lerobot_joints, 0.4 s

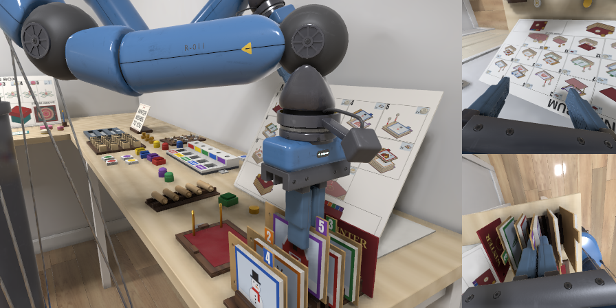R joints 7 38 56 0 -94 -138, 650 -288 112, 0 0 -100, -75 -66 0, 7. L joints -13 29 102 4 -100 47, 648 71 299, 49 -18 -85, -42 81 -41, 94. Torso joints 794. Base. Camera 632 -674 317, -18 95 -26, 98 18 -2
{"right_j1.pos": 7.2, "right_j2.pos": 38.4, "right_j3.pos": 56.2, "right_j4.pos": 0.0, "right_j5.pos": -94.4, "right_j6.pos": -138.4, "right_grip.pos": 8, "left_j1.pos": -12.7, "left_j2.pos": 28.8, "left_j3.pos": 102.4, "left_j4.pos": 4.1, "left_j5.pos": -100.0, "left_j6.pos": 46.7, "left_grip.pos": 100, "t1.pos": 794.3, "forward.pos": 0.0, "left.pos": 0.0, "turn_left.pos": 0.0}

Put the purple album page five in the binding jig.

{"right_j1.pos": 6.7, "right_j2.pos": 39.6, "right_j3.pos": 66.5, "right_j4.pos": -1.4, "right_j5.pos": -106.2, "right_j6.pos": -139.3, "right_grip.pos": 7, "left_j1.pos": -12.7, "left_j2.pos": 28.8, "left_j3.pos": 102.4, "left_j4.pos": 4.2, "left_j5.pos": -100.0, "left_j6.pos": 46.7, "left_grip.pos": 100, "t1.pos": 794.3, "forward.pos": 0.0, "left.pos": -0.1, "turn_left.pos": 0.0}
